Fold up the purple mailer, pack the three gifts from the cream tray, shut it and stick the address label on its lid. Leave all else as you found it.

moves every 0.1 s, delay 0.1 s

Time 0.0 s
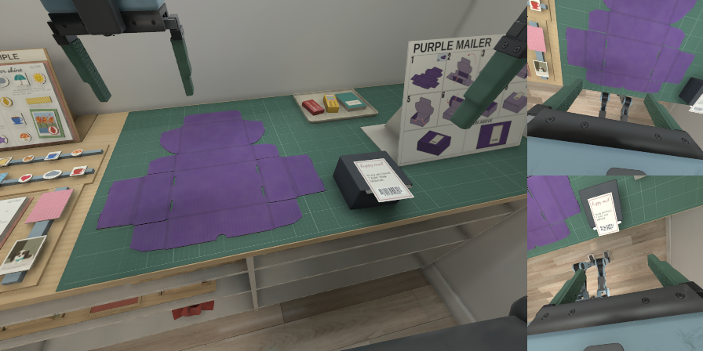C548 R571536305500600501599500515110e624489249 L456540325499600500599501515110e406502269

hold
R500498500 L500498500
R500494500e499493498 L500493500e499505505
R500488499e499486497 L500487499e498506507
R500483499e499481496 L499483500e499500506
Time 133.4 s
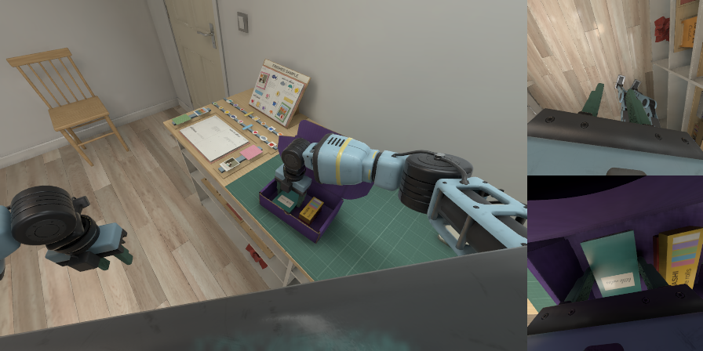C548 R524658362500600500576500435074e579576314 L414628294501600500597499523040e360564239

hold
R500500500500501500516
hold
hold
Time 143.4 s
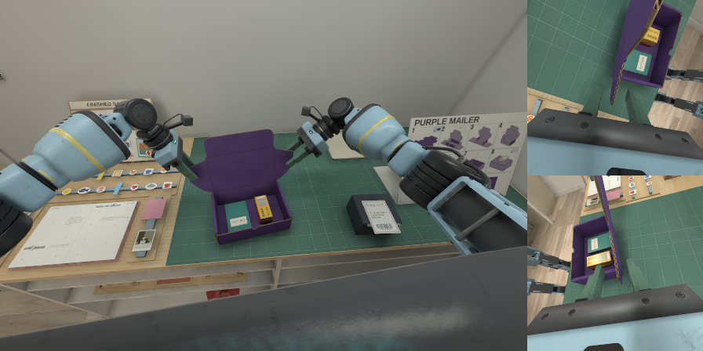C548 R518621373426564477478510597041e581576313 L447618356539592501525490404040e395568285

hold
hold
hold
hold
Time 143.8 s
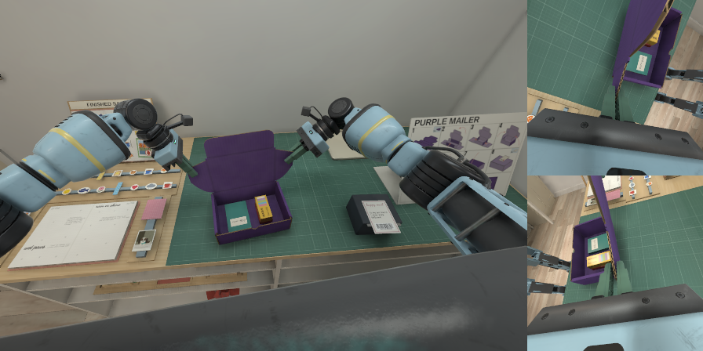C548 R518621373426564477478510597003e581576313 L447619356539592501525490404003e396568285

hold
hold
hold
hold
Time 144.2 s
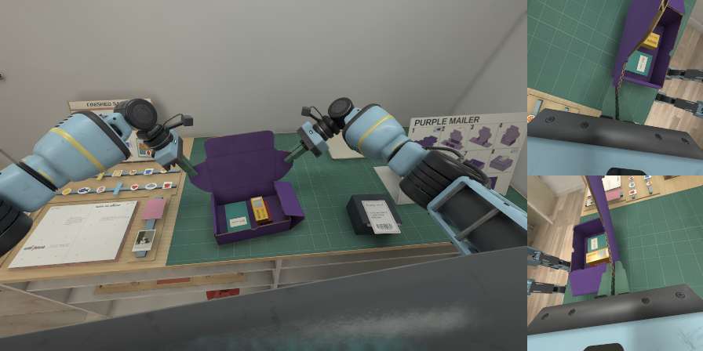C548 R518621373426564477478510597002e581576313 L447618356539592501525490404002e395568285

hold
R500500500500501500500 L500500500500499500500
R500500498500507499500 L501499498499493501500
R501500495501513498500e535506486 L502499496499486501500
R501500491501519498500 L503499494499481502500
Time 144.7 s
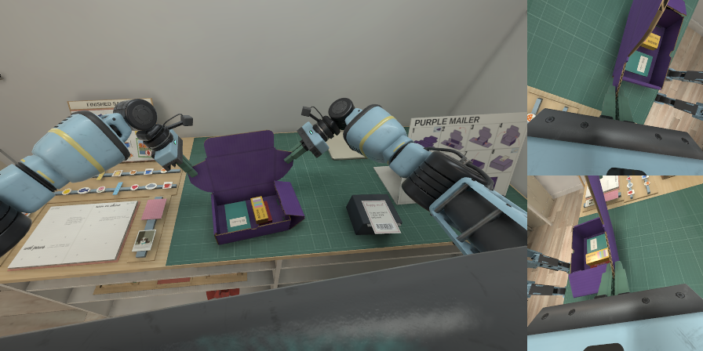C548 R519621373426564480483510598002e585577312 L447618356538592502529490405002e395568285

R500501489500523498500 L504499493499477502500
R498501489500525497500 L504499493499475502500
R497501490500525497500 L505499494498474502500
R497502490500525497500 L506499494498474502500
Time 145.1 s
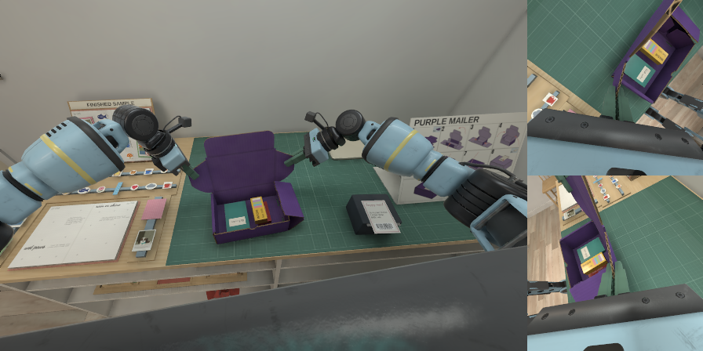C548 R519620370426567510521509597002e606578301 L449618353531594515563492423002e389569281

R496502490500524497500 L506499495498475502500
R495502490499523497500e508505491 L507500496498476502500
R494502492500523497500e500517491 L507500496499476502500
R494503493500524497500e494520494 L508500496499475502500
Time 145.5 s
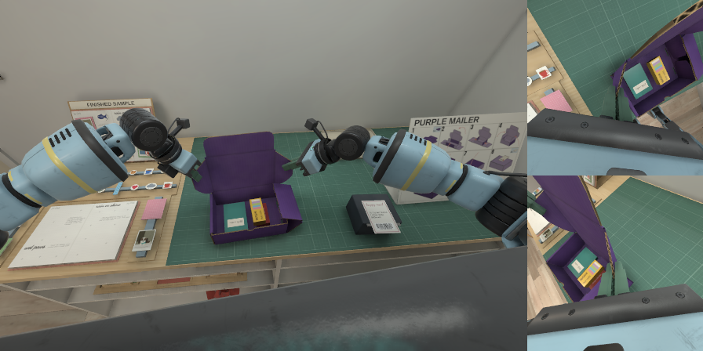C548 R517620366438569537556507583002e611580297 L452618351520595524587494452002e389569281

R492503493501525497500e488521497 L509500497500474502500e508498507
R491503493501527498500 L509500497500472502500
R490504492503529499500 L510501496502471502500
R490505492506530500500 L511502495505470502500
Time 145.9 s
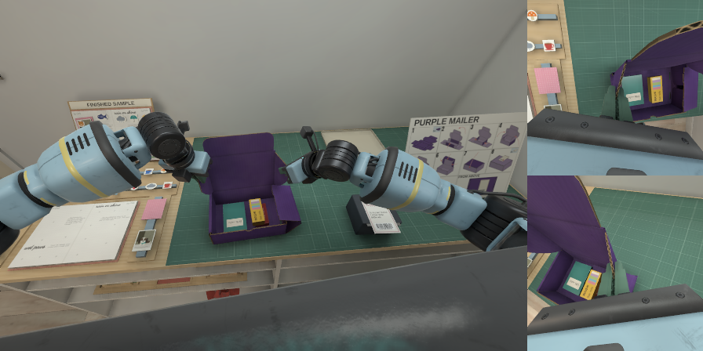C548 R515620363457569557581503558002e606587296 L455618350506595530599498486002e393569283

R492507491509527502500 L511504492509473501500
R494509490512522504500 L510505490512477501500
R496511490515516506500e485525484 L508507489515484502500
R499512490516510507500 L507508488516490503500
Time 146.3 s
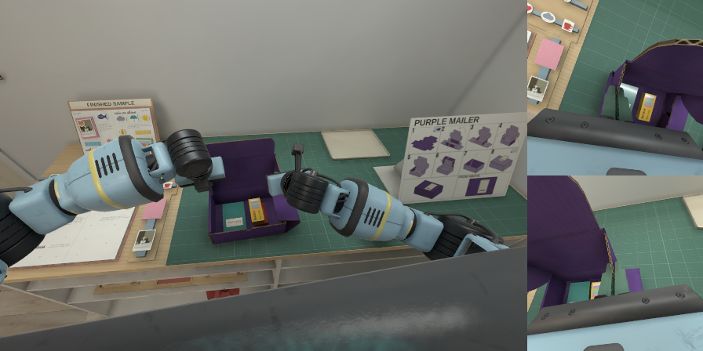C548 R512621358483558580598500521002e594601293 L459619346488589543596500526002e399573286

R501514490516505506500 L505510487517495503500
R502515490518502506500 L504512487518499504500e500514494
R503517491518500505500 L503513488518501505500e500513494
R505521492517499504500 L504516489518502506500e502516494
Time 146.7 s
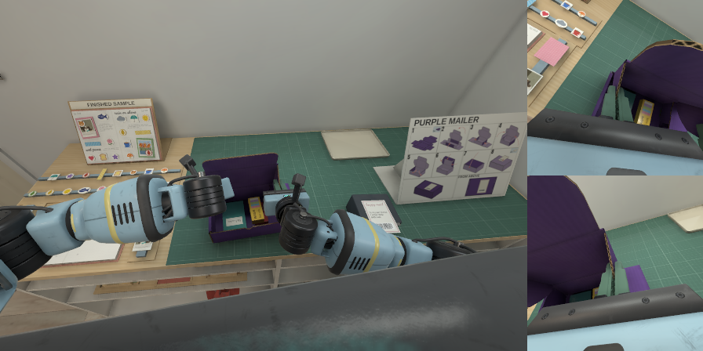C548 R512624353487528595599505512004e594610282 L462622341479571567593495535003e400580283

R506524492514498503500 L505518490515503505500e503516494
R506526493509497502500 L504519491510504504500
R505525494503498501500 L504519492504503502500
hold
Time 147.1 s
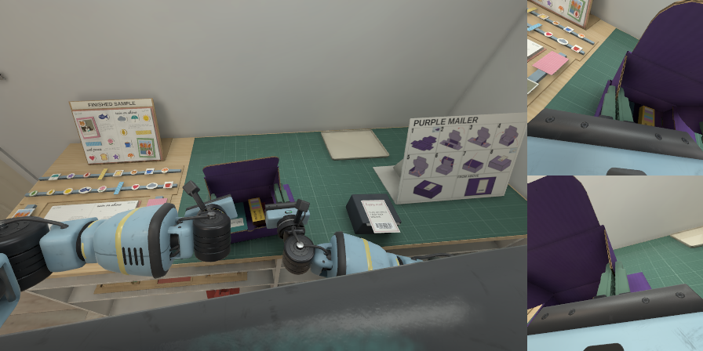C548 R512626352485505599599505515004e594613279 L462624339475552582595495532003e401584283

hold
R504517498
R504516498
R502510499497499499500 L502508499497501499500
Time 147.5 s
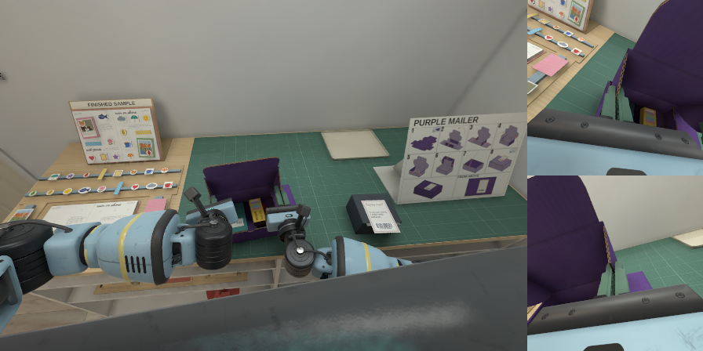C548 R512627351484503599599505516003e594613277 L462625338475550583595495532002e401585282

R501502500498500500500 L500502501498500500500
R500498502497500500500 L500499503497500499500
R499497503494500499500 L499497504494500498500
R499495505491500499500e501492509 L499495506491501498500
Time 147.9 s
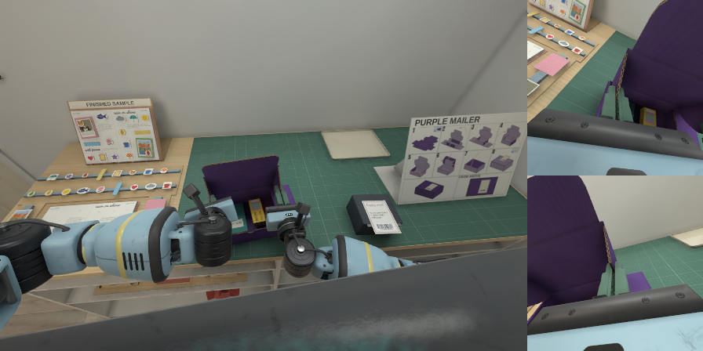C548 R512626350485507599599504515003e594613277 L462623337474554580594496533002e401584281

R498494507488500499500 L499494509488501497500
R498494508487499498500 L498494510487501496500e497485504
R498495508487499498500 L498494510487500496500
R498496508489500499500 L499496509489500497500
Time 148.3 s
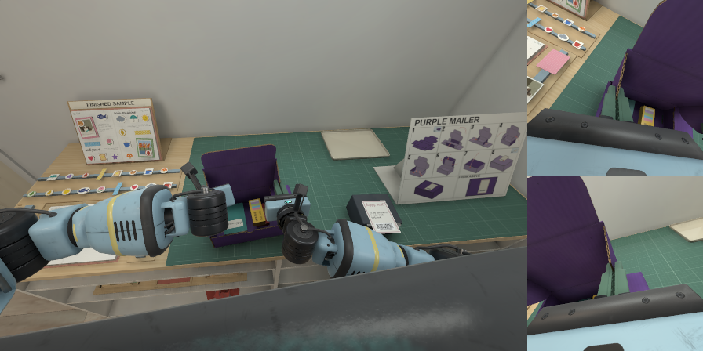C548 R511623353485525596599503514003e594610282 L461621341477568569594499533002e400579283

R498498506490500500500 L499497507491500497500
R498499504492500500500 L500498505493501497500
R498499503494500500500 L500499504495501497500
L501501502497500498500
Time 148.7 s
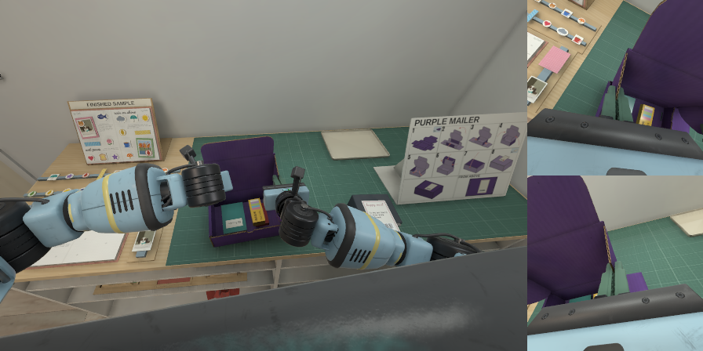C548 R511621356487539591599502514003e592607287 L460619345479578559594501533002e400576285

hold
hold
R499502500500499502540 L501501499500501499538
R499502500500499502540
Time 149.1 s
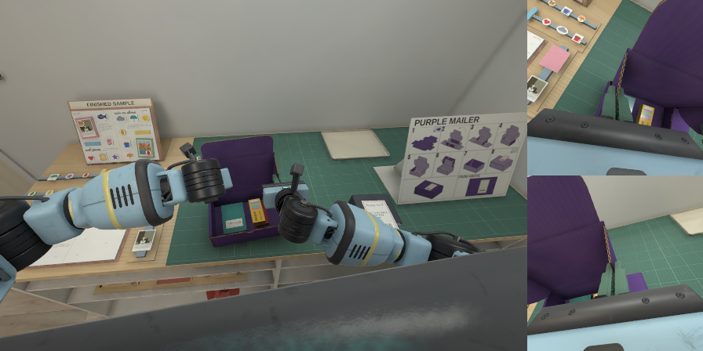C548 R511621357487540591599502514003e592607287 L460619345478578558594501533002e400575285

R500502499500500501540
R501502499500500501530
hold
hold
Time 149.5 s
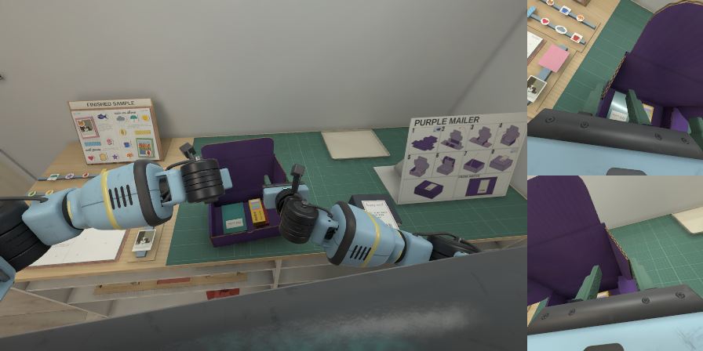C548 R511621357485539591599503514052e592607287 L460619345480579558594500533040e400576285

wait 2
R501501499 L500500499
R509496489 L497490491
R519489475499500500500e521495492 L492477479
R528489471493498501500e534486490 L491478468495502499500e481488493
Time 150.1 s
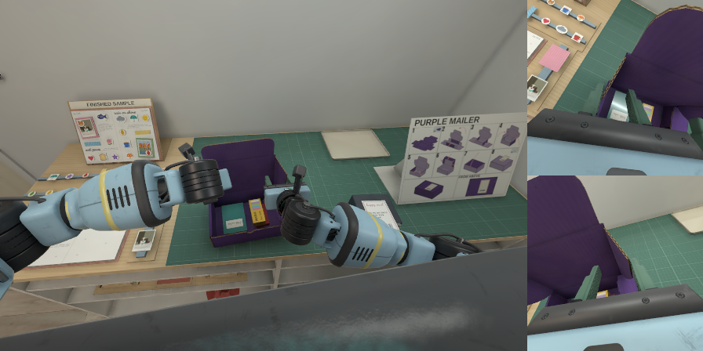C548 R512621354486539591599504514052e594607285 L460617343480579558595500533040e399575285

R533496475486494502500e544477489 L493489461488506497500e479491490
R532504485481491503500e547468492 L496501464485508496500
R528510493477489504500 L500511471484508496500
R525510498475488504500 L502513478485507496500
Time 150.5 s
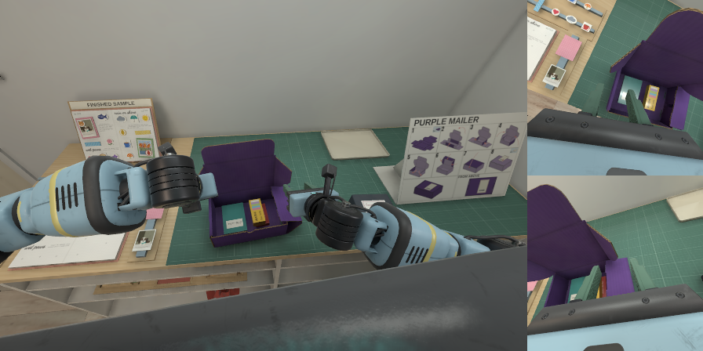C548 R525618345477554581597510521052e612598282 L457611328487586549597500526040e390572281

R525510498475488504500 L501508487491504498500
R524509497476489505500
R524508498477490505500
R525507498477490505500
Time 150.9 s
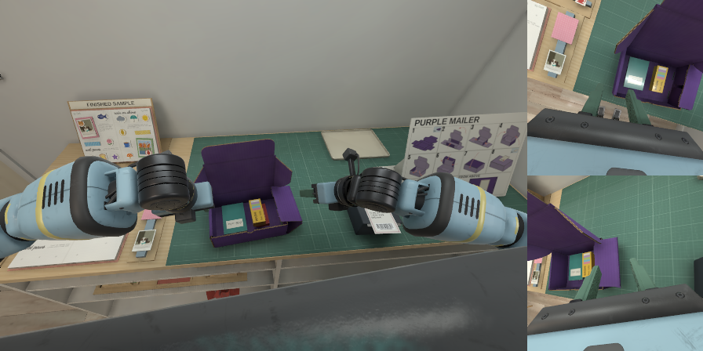C548 R537623343460578547591528531052e628578279 L457614322493593537598500519040e388573279

R520505499481491504500
R509502499
hold
R499500499499500500500
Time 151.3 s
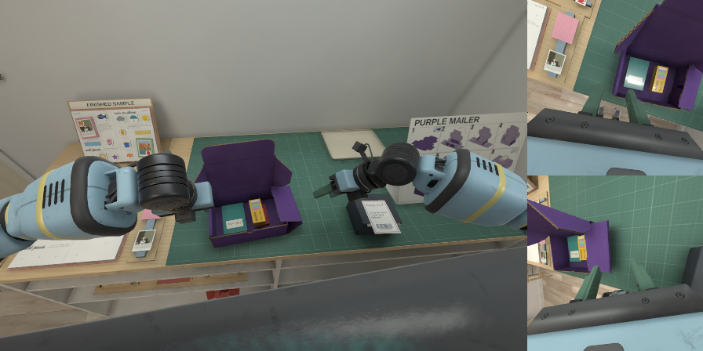C548 R544625343452584526586539533052e629574279 L457614322493593537598500519040e388573279

hold
hold
L517508507500501497460
L534516513500502495500
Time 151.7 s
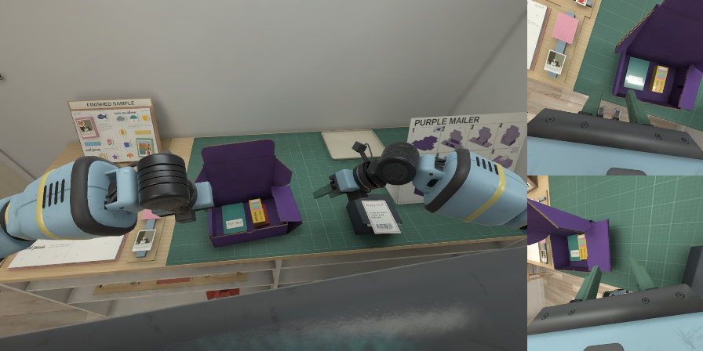C548 R544625342452584525586539532052e629574279 L457614322493593537598500519040e388573279

L542520516500503494500
L545520517501503493500e530512513
L546520517501503493500
R500500500 L546520517501503493500
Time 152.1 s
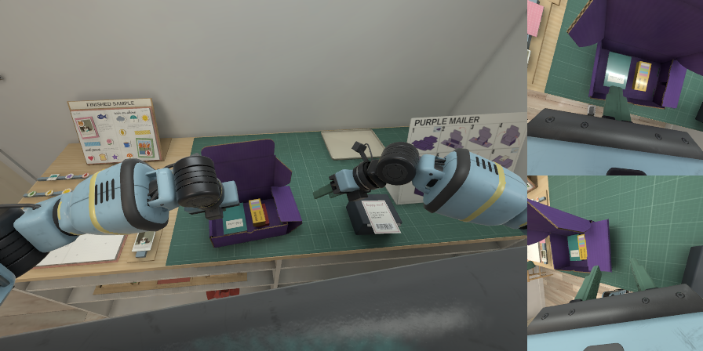C548 R544625342452584525586539532052e629574279 L474622329502593537598492516000e400578284

L545520517501503493500
L543519517501503493500
L536516514501502494500
L527512510501502496500e520504503
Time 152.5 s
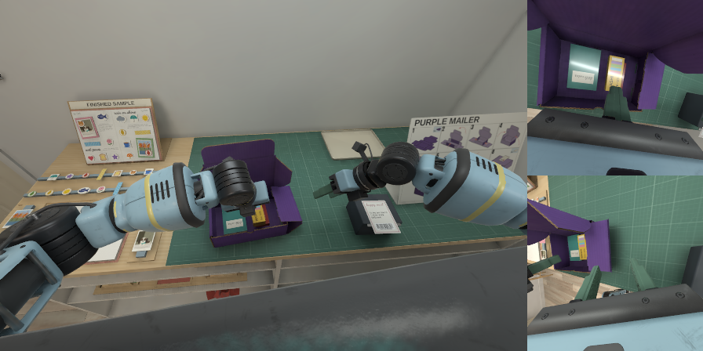C548 R544625342452584525586539532052e629574279 L496632337514592538597481511000e418585288

L515507505501501497500
L505502502
hold
hold
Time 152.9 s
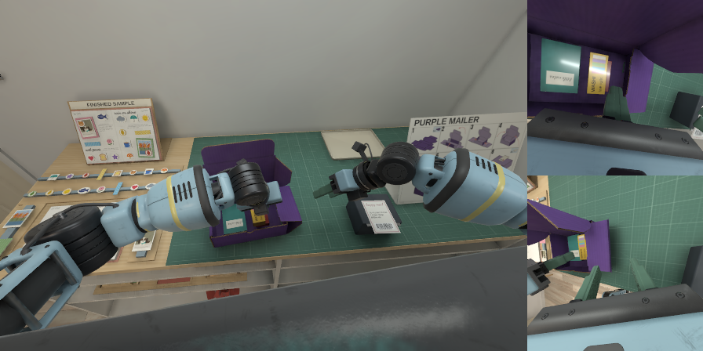C548 R544625343452584525586539532052e629574279 L501635339517591538597477510000e421586289

L503512504
L507525507
L507530509
L505528511
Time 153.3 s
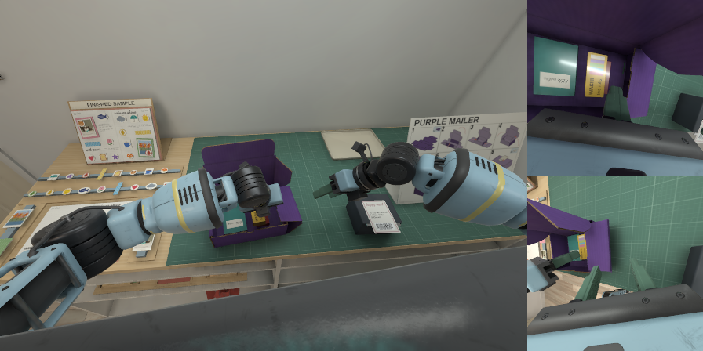C548 R544625343452584525586539532052e629574280 L503640341518591538597477510000e423588288

L505525511
L506523509
L506520507e513503500
L505517505
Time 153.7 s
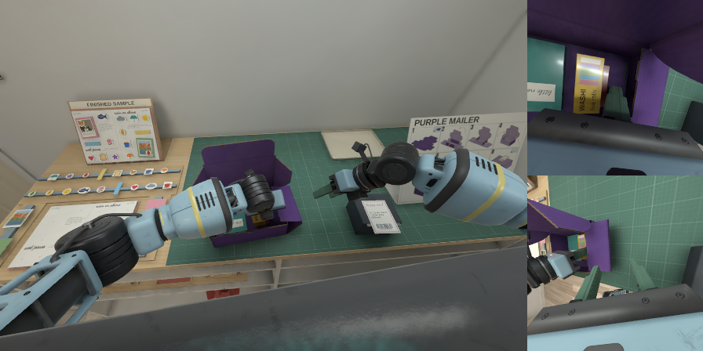C548 R544625343452584525586539532052e629574279 L505651346517591539597477510000e429592287

L502511504
L499507501
L495502499
L492501498
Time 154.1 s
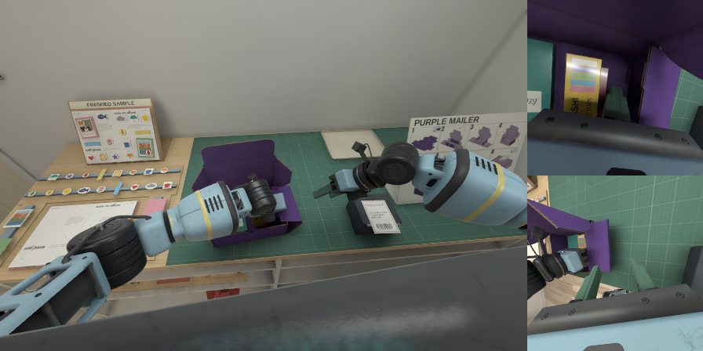C548 R544625343452584525586539532052e629574279 L506657347518591539597477509000e432593286

L490500498
L489500498
L489500499
L490500499
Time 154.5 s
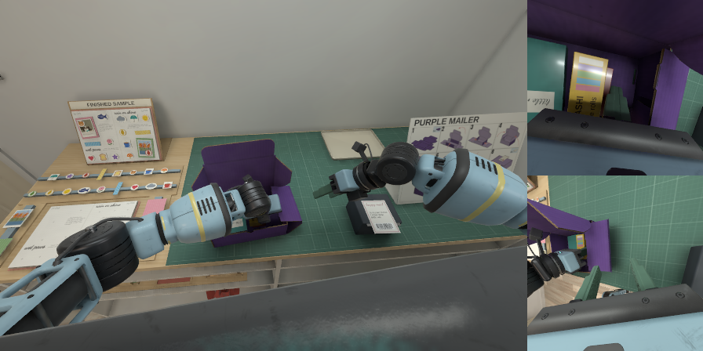C548 R544625343452584525586539532052e629574280 L502657346518591539597477510000e428593286

L491500498
L493500498
hold
hold
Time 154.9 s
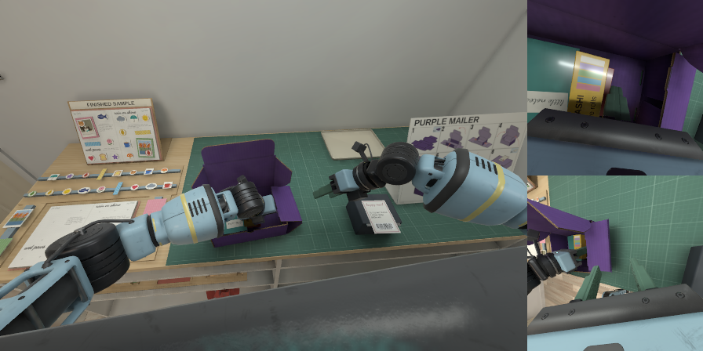C548 R544625343452584525586539532052e629574280 L498657346518591539597477510000e424594285

L504496500
L507489499
L507478496
L503470493e494488507
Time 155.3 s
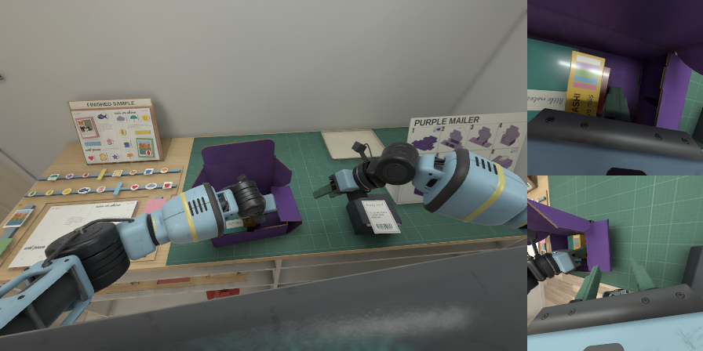C548 R544625343452584525586539532052e629574279 L500654345518591539597477510000e425593285

L497462490500499501500e487484507
L489459487501499502500e482484505
L474467486503498504500e473487500
R498501501500500501500 L460479486506497507500
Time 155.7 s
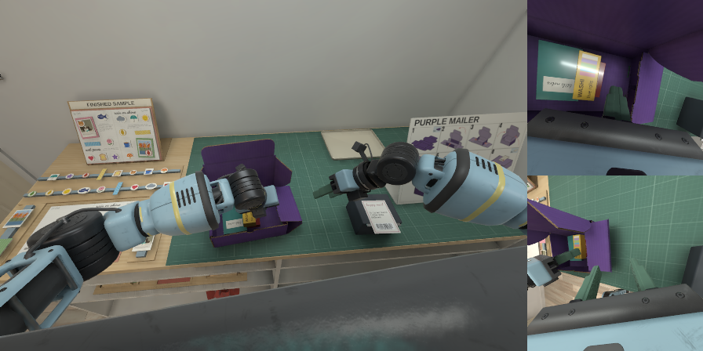C548 R544625343452584525586539532052e629574279 L497637340515590541597479510000e416586287

R489508504501498504500 L450490487508496510500
R480515508502497507500 L447496489508496511500
R477519509502497508500 L447502491507495511500e466495485
R476518510502496509500 L449506493506495509500e469495485
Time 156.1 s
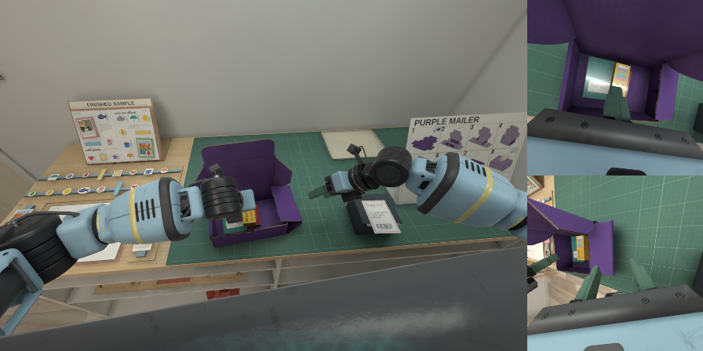C548 R539628344447581525583544535052e627578281 L479632335503587550599489513000e404584284

R478516509502496508500 L457508496505496507500e474497485
R483514507501498507500 L468510498503497505500
R491506504501499504500 L483505500502499503500
R497502501
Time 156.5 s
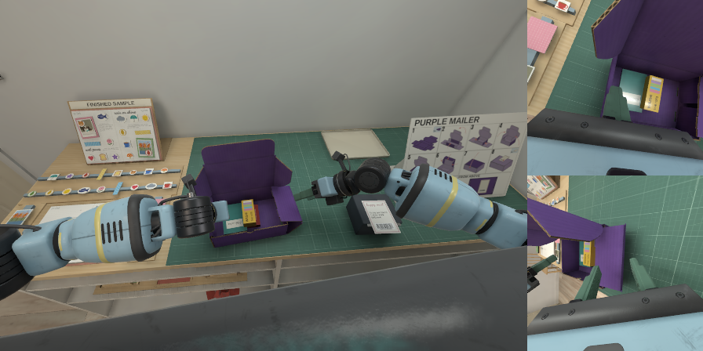C548 R530636348436573524575552540052e621585283 L460635333490582556598499519000e393583277

L500500500
hold
L500500500500500500534
L499500499
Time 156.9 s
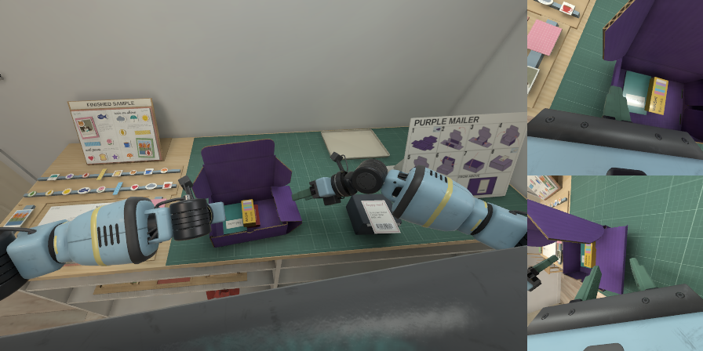C548 R529636348435573524575553541052e620586283 L459636333490582557598500519000e392583276

R500501500 L499501498
R498505501500500501500 L499505500
R495510502500499502500 L499510503
R492512503499499502500 L499519507
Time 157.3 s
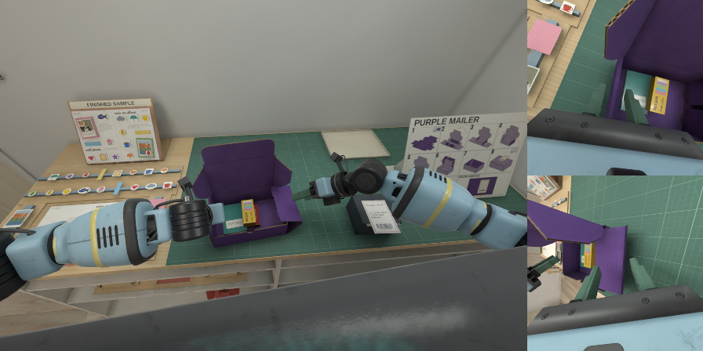C548 R529637349435572524574553541052e620586283 L458637333490582557598500519034e392584276

R491512504499499502500 L498527509
R492512504 L498531511e507509499
R493509503 L498531510500500500500e508508500
R497505501 L498523508
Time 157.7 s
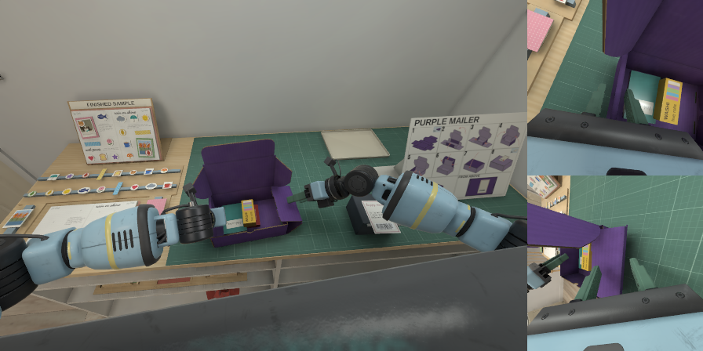C548 R525643350433571522572556541052e616590284 L457648336489582556598500519034e394587275

L499515505
L500507503500500500500
R500500500
hold
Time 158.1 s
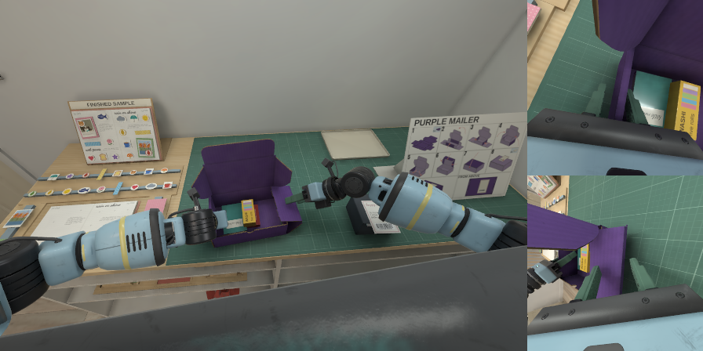C548 R525644350433571522572555541052e615591285 L457655339489582556598500519034e396590275

hold
L500500500500500500466
hold
hold
hold
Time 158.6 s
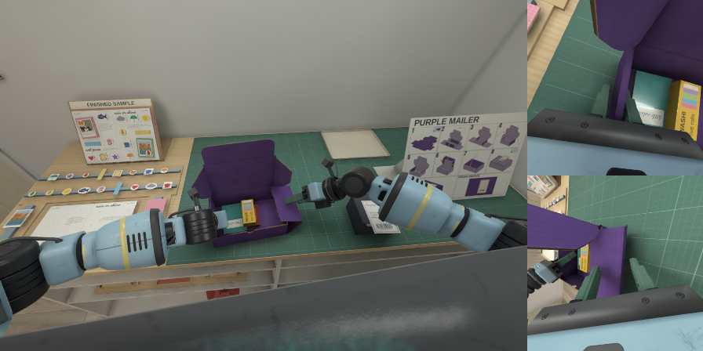C548 R525644350433571522572555541052e615591285 L457655339489582556598500519014e396590275

hold
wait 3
R497500500
R490499498
R486499497501501499500
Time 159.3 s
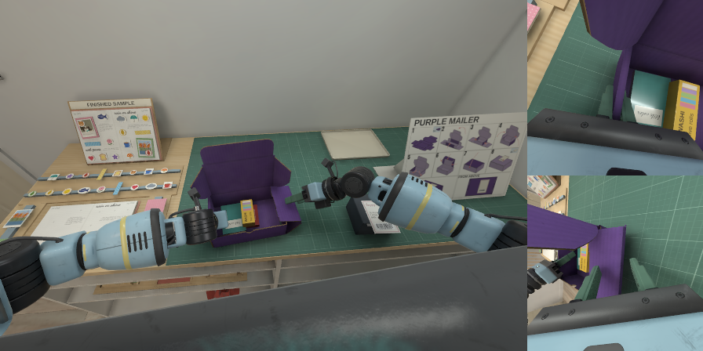C548 R523644350433571522572555541052e614592285 L457655339489582556598500519009e396590275

R486497497501502496500
R486497497501503494500
R487497498501503493500
R487500498502504492500
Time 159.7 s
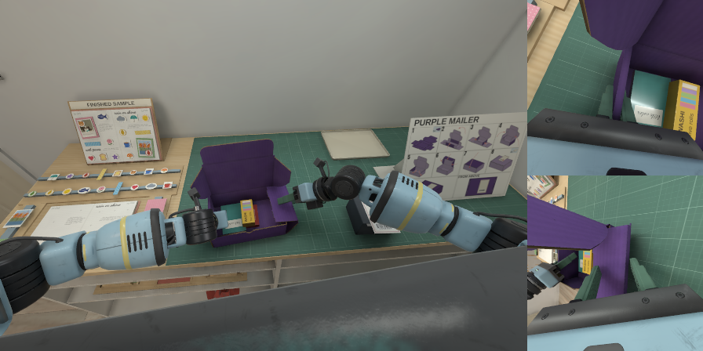C548 R517643349439575526577550539053e610593288 L457655339489582556598500519009e396590275

R486501499503505491500
R489502500503504493500e488503509
hold
R499500500
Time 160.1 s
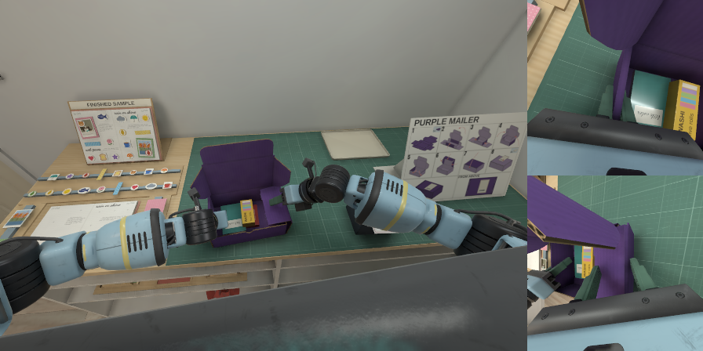C548 R513643348448580532584540536053e606594291 L457655339489582556598500519009e397590275

hold
hold
R494505501503503494500
R490509503506506488500
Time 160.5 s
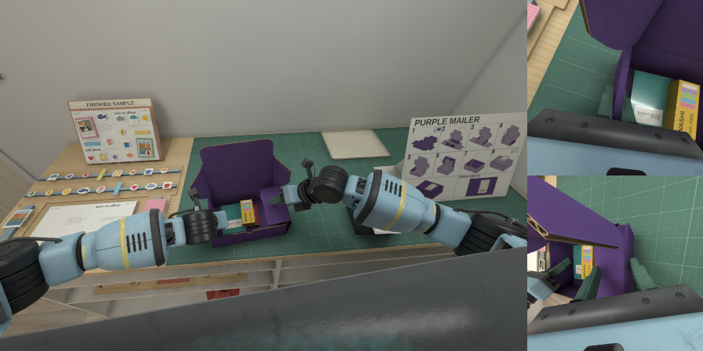C548 R513643349450580533585538536052e606594291 L457655339489582556598500519009e396590275

R490510502507508486500
R494510502508509486500
R497512502507508487500
R499513502506508488500
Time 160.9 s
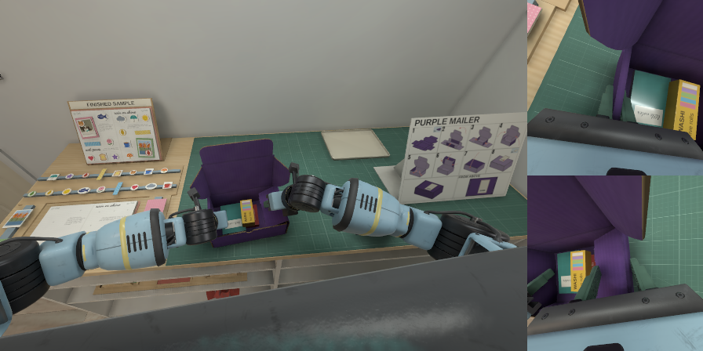C548 R510647350473584547595515528053e597598294 L457655339488582556598501519009e397590275

R502514503506507490500
R504514503506506493500
R504509502504503496500
hold
